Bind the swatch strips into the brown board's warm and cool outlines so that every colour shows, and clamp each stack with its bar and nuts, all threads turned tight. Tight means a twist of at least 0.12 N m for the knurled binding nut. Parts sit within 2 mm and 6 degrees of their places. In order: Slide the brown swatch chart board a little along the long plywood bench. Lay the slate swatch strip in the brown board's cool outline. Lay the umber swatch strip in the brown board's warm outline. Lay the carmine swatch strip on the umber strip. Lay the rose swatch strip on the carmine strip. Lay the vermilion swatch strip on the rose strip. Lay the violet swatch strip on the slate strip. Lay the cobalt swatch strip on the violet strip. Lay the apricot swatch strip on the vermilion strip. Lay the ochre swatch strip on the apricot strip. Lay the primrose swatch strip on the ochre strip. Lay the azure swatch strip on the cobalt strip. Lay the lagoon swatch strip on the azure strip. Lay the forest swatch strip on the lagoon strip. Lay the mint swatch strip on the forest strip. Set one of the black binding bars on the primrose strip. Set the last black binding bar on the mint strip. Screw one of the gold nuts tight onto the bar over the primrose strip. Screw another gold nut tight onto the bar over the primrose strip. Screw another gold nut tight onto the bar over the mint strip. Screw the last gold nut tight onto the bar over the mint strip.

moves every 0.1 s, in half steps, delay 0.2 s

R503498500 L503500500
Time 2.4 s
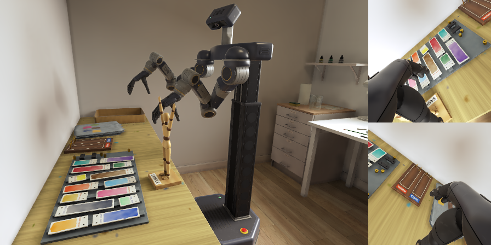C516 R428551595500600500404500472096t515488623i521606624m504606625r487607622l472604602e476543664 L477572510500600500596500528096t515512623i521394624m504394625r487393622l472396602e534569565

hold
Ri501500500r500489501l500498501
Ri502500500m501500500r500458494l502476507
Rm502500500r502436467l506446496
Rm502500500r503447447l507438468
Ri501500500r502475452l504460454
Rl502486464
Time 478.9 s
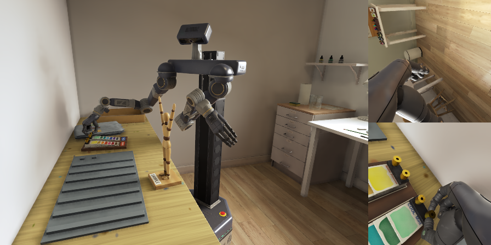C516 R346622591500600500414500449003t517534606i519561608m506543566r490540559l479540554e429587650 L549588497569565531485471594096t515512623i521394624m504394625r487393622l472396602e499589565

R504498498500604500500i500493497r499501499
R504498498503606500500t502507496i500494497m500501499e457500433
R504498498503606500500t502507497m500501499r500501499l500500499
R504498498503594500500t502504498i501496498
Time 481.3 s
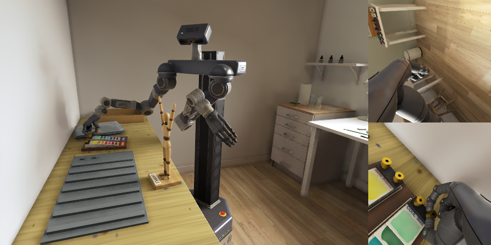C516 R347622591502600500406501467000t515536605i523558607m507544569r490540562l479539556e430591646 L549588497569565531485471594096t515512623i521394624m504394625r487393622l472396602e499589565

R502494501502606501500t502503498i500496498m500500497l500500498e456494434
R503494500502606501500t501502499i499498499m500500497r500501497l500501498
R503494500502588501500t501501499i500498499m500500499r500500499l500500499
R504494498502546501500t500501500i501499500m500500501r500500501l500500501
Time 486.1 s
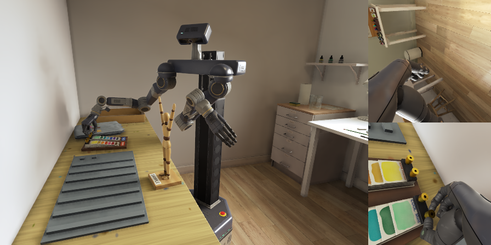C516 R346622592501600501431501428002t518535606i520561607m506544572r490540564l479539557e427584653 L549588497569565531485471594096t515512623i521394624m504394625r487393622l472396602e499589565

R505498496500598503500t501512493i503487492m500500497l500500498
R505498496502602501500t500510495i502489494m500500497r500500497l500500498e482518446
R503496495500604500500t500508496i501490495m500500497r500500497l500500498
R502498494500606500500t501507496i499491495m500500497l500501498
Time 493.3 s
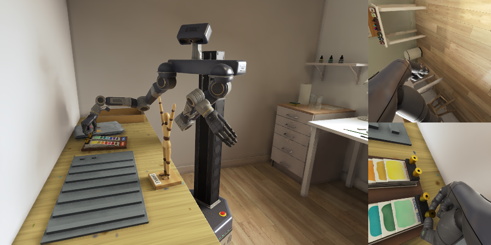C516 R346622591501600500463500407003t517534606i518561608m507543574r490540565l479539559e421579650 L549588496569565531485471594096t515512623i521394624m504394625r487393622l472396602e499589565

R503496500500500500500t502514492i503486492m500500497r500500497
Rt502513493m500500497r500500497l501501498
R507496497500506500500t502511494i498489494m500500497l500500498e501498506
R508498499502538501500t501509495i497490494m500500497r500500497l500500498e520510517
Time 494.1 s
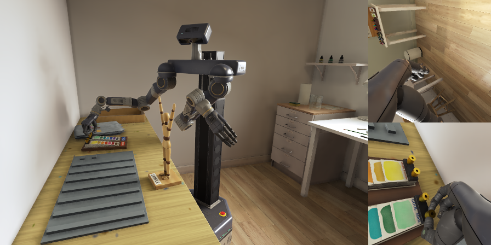C516 R346622591501600501433501426002t517535606i518561608m507544566r490541559l479540554e427583653 L549588497569565531485471594096t515512623i521394624m504394625r487393622l472396602e499589565

R504498498502598501500i501495498m500501498
R502498497502602501500t501504498r499501499l500501499e485522448
R502496497502604501500m500501499r499501499l500501499
R502496497502606501500e455498429
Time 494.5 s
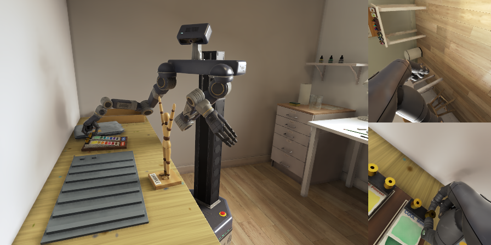C516 R346622591501600500400501498003t517535606i518560608m507545563r490542556l478541552e428589645 L549588497569565531485471594096t515512623i521394624m504394625r487393622l472396602e499589565

R502498497502606501500t502505498i501496498r500501499
R502496497502586501500t501503499i500498499
R502496497502542501500t500501500i500500501r500500501
R501496498502490501500t500499500i500501500r500499501
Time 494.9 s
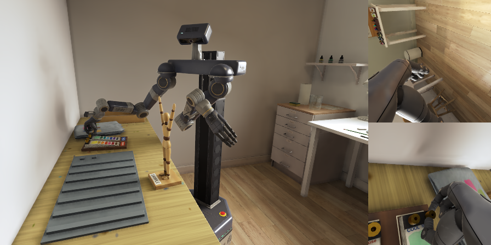C516 R347622591501600500421501561004t517534606i518560608m507545563r490543556l478542551e419588630 L549588497569565531485471594096t515512623i521394624m504394625r487393622l472396602e499589565

R500498503500440500500t500497500i500502500e524506549
R500498503500408500500t500497500i500502499
R503498502500396500500e544504573
R502498501500396500500
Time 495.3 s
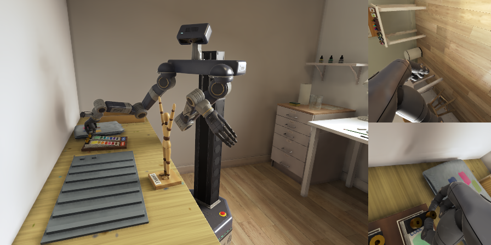C516 R346622590501600500406501535007t517532606i518562608m507545563r490542557l478542551e423590638 L549588497569565531485471594096t515512623i521394624m504394625r487393622l472396602e499589565

R500498500500398500500m500499504r500499502l500499501e522482559
R500498500499400502500i500501500m500499506r500499506l501498505
R500498503497406500500t501499500l500499504
R499496502498408499500t501503500i500496500m500499509r500499508l501499507
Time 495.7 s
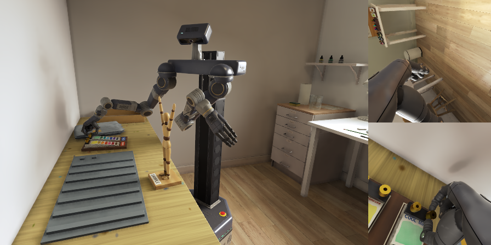C516 R346622590501600501405501469008t517531606i518563608m507545564r490541557l478541551e428586650 L549588497569565531485471594096t515512623i521394624m504394625r487393622l472396602e499589565

R499496502498408499500t501506498i501494498m500499506r500500504
R500496500497412500500t500503500i500497500r500500503l501499504
R501498498499470502500t500505498i501495497r500501500l500500501
R503498500499544502500t501510495i502489494m500500497r500500497l500500498e526528499
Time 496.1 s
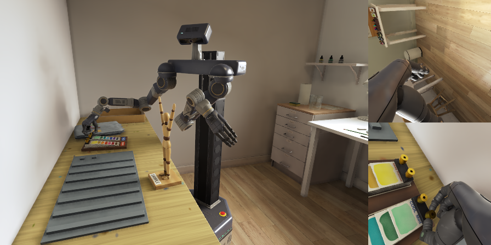C516 R346622591501600501454501411003t518534606i518561608m507543573r490540566l479539559e422579652 L549588497569565531485471594096t515512623i521394624m504394625r487393622l472396602e499589565

R506496502500584500500t502515491i503486491l501500497
R504496501500594500500t502514493i503487493m500500497r500500497l501500497
R504496498502598501500t501513493i502487493m500500497r500500497l501501498
R505496496502600501500t501511494i501489494m500500497r500500497l500500498
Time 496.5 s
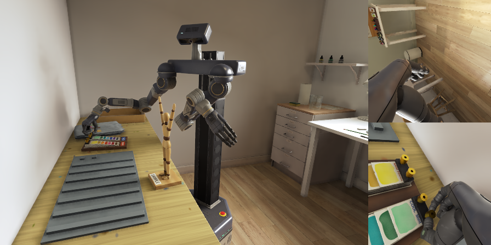C516 R346622591501600500418501443002t518535606i520560607m507543571r490540563l479539557e428585651 L549588497569565531485471594096t515512623i521394624m504394625r487393622l472396602e499589565

R506496495500602503500t502509495i498491495m500500497l500500498
R502496497500604503500t502508496i502492496m500500497r500500497l500500498
R502496497502604501500t502506497i501493497m500500497l500501498e457498430
R502496497502606501500t501505497i500494497m500500497r500501497l500501498
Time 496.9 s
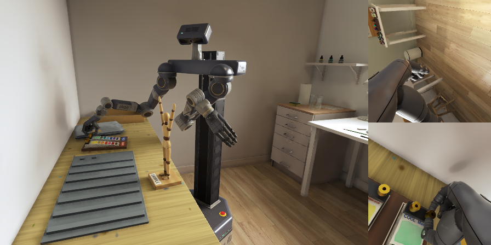C516 R347622591501600500401501516002t517535606i519560608m507543567r490540560l479540554e427591640 L549588496569565531485471594096t515512623i521394624m504394625r487393622l472396602e499589565

R502496497502590501500t501503498i500496498m500500499r500500499l500500499
R502496497502546501500t500501500i500499500m500500501r500500501l500499501
R501496498500494500500t500499500i501501500m500500502e497494505
R502496501500444500500t500498500i500503500e521504547
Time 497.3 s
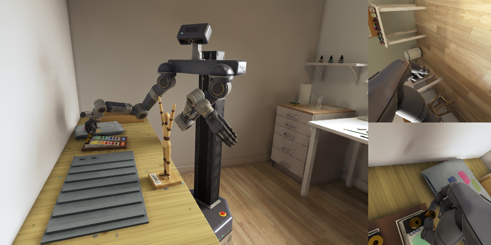C516 R347622590500600500427500569003t517534606i518560608m507543565r490540558l478540553e419589628 L549588496569565531485471594096t515512623i521394624m504394625r487393622l472396602e499589565

R500498503501410498500t500497500
R502498501501398498500t500498500
R502498501500394500500i500501500e537498565
R502498501499394502500m500500503r500500502l501500502
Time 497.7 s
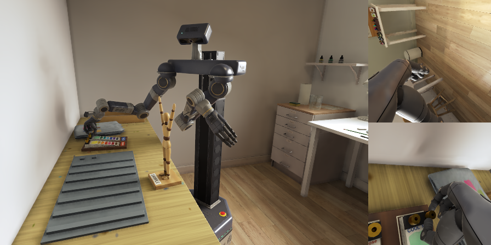C516 R346622591501600501404501528007t517531606i518563608m507543567r490540559l478539554e426591639 L549588497569565531485471594096t515512623i521394624m504394625r487393622l472396602e499589565

R499498502497398500500m500500505r500500504l501500504
R500498500498402499500i499501500m500500506
R499498502498404499500t501504500i500496500m499500505r500500505l500500504
R499498502497404500500t501506498i501494497m499500502r500500502l500500502
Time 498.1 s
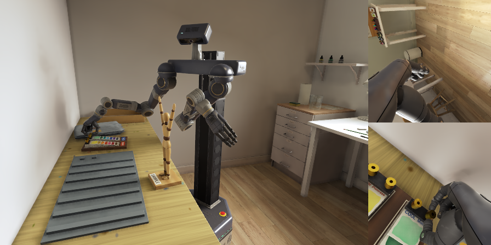C516 R346622591501600501417501445008t517531606i518564608m507543571r490540563l479539557e428586650 L549588497569565531485471594096t515512623i521394624m504394625r487393622l472396602e499589565

R500496500497408500500t500503500i500496500m500501502r500500503l500500502e453456494
R501494498499440502500t501505498i501494497m500501499r499500500l500500499
R501494498499478502500t501510495i502489494m500500497r500500497l500500497
Rt501514492i503486491r500500497
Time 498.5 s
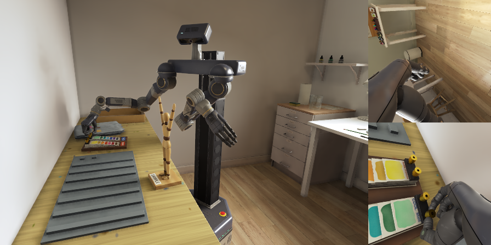C516 R346622591501600500461501408003t518534606i518561608m506543574r490540566l479539559e420578650 L549588497569565531485471594096t515512623i521394624m504394625r487393622l472396602e499589565

Rt501512493i502488492m500500497r500500497
R504496501500504500500t501511495i501488494m500500497r500500497l501501498
R506496499500536500500t501508496i500490495m500500497l501501498
R506496499500574500500t502507497i502492496m500500497r500500497l501501498
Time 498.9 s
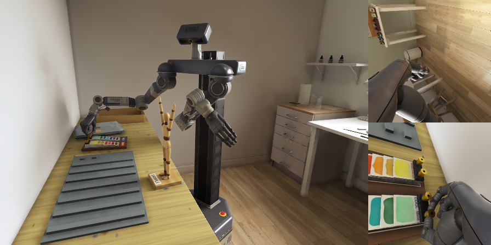C516 R346622591500600500465500406001t517535605i519560607m506543570r490540562l479539556e421579650 L549588497569565531485471594096t515512623i521394624m504394625r487393622l472396602e499589565

R506496499500590500500t502506497i501493496m500500497r500500497l500500498
R506496499500592500500t502504498i501495497m500500497l500500498e527528497
R504496498502592501500t502503499i500496498m500500497r500501498l500500498
R504496498502596501500t502502499i501497499m500501498l500501498
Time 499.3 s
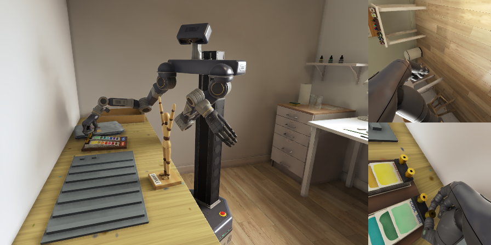C516 R346622591501600500422501437002t517535606i518560608m506544566r490540559l479540553e428585652 L549588497569565531485471594096t515512623i521394624m504394625r487393622l472396602e499589565

R505496496502600501500r499502499l500501499
R505498496502604501500t501502499i500498499m500501501r499501500l500500501e472512439
R504498498502606501500t501501499m500500502r500501501
R504498498502606501500i500498499m500500503r500500502l500499502
